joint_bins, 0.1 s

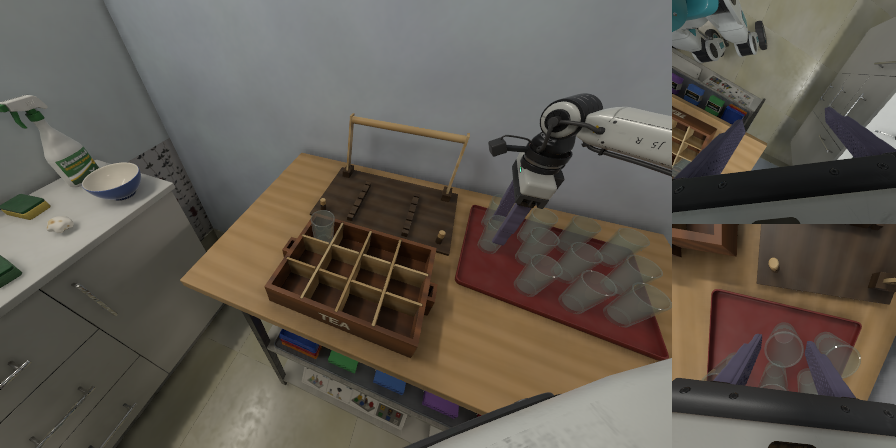R joints 89 76 -96 86 -90 83 -41, 439 -510 78, 0 0 -100, 77 -64 0, 69. L joints -5 124 28 114 -50 92 -144, 337 330 322, 0 0 -100, 0 100 0, 128. Torso joints 371. Base. Head -17 46. Camera 147 -24 521, 67 -21 -72, -30 -96 0

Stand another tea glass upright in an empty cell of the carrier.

128 128 128 128 128 128 128 138 128 128 128 128 128 128 128 255 128 128 128 128 128 128
